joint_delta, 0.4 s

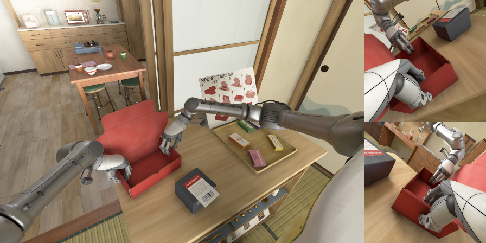R joints 53 34 -52 82 101 -62 -57, 645 -36 50, -3 20 -98, -13 97 20, 15, tips 17 40 133, 26 70 135, 7 71 135, -11 47 60. L joints 51 55 -59 96 98 -56 -48, 623 210 39, 0 0 -100, -8 100 0, 4, tips 17 -40 134, 26 -60 134, 7 -60 133, -11 -47 60. Torso joints 704. Base. Camera 130 242 667, 66 -44 -60, -55 -84 1

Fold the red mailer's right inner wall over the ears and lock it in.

R552489422526396481617506t500499499i500505500m500505500r500499500 L500499500498502499499497t497472488i498511495m499513493r500500500 B500500500
